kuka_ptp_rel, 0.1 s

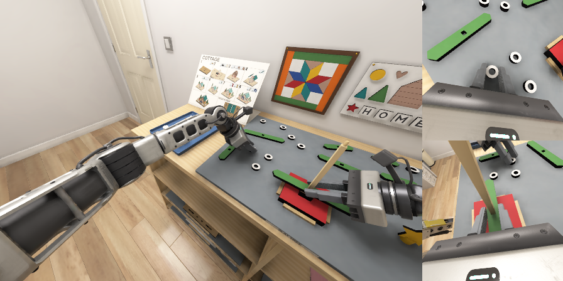R joints 91 107 -112 133 -62 30 -53, 339 -266 63, 51 64 -57, 79 -62 0, 25. L joints 68 0 -68 56 -94 57 -40, 541 -155 29, 8 -71 -70, -99 -11 0, 27. Torso joints 367. Base. Head 1 39. Camera 125 1 401, 77 1 -63, 1 -100 0

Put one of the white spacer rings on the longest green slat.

R: PTP_REL {A1 1.71, A2 0.16, A3 -1.59, A4 -0.04, A5 -0.59, A6 0.30, A7 0.27}
R: GRIP(0.0)
L: PTP_REL {A1 0.35, A2 0.24, A3 -0.18, A4 1.29, A5 -0.32, A6 0.15, A7 1.41}
L: GRIP(17.0)
SET_torso({t1 0.9})
